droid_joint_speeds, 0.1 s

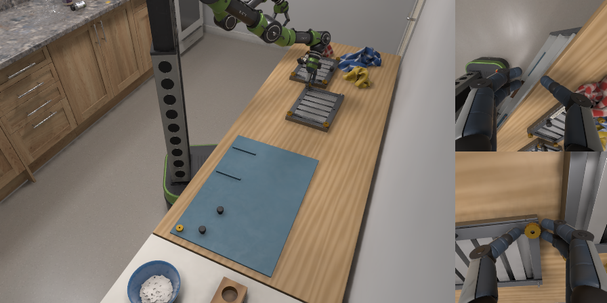R joints -23 46 31 -22 -110 -35, 616 -35 905, 0 0 -100, 55 84 0, 32, tips 0 -25 145, 12 25 146, -12 24 147. L joints 34 15 97 23 -79 146, 541 476 997, 0 -1 -100, 100 -4 0, 30, tips 0 24 145, 12 -23 146, -12 -23 147. Torso joints 737. Base. Camera 71 -1562 1904, 5 72 -69, 100 -7 0

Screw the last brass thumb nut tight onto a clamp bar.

[-0.03, -0.22, 0.57, -0.23, -0.19, -0.47, 0.75, 0.000, 0.000, 0.000, 0.000, 0.000, 0.000, 0.000, 0.000, 0.000, 0.00, 0.00, 0.00, 0.00, 0.00, 0.00, 0.76, 0.000, 0.000, 0.000, 0.000, 0.000, 0.000, 0.000, 0.000, 0.000, 0.000, 0.000, 0.000, 0.00]
